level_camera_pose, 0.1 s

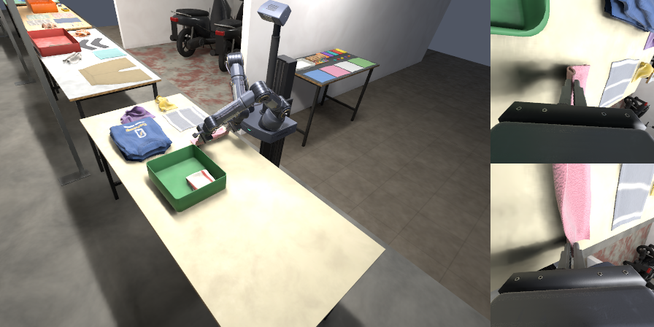R -39 980 1505, -36 83 43, -53 -56 63, 4. L -206 980 1367, -36 83 43, -53 -56 63, 4. Base. Camera 1045, 5 64 76, 100 -8 0
R490745626464583543447444563004 L449745592464583543447444563004 B500500500

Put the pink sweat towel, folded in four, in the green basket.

R492748624462581545448441562000 L450748589462581545448442562000
